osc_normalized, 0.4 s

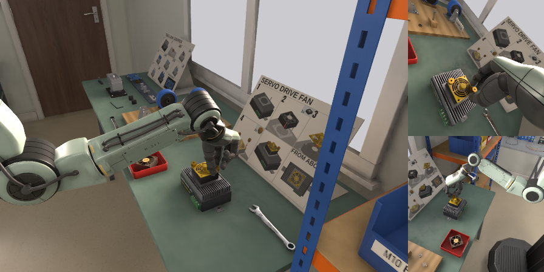R 640 -83 108, 0 0 -100, 94 33 0, 19, tips 20 37 149, 31 76 150, 8 75 150, -13 48 79. Camera 185 -560 592, 56 66 -50, 76 -65 0

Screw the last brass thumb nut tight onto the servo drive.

[0.004, 0.002, 0.000, 0.001, 0.000, 0.831, 0.68, 0.000, 0.000, 0.000, -0.002, -0.001, -0.001, 0.000, 0.000, 0.000, 0.000, 0.000, 0.000]
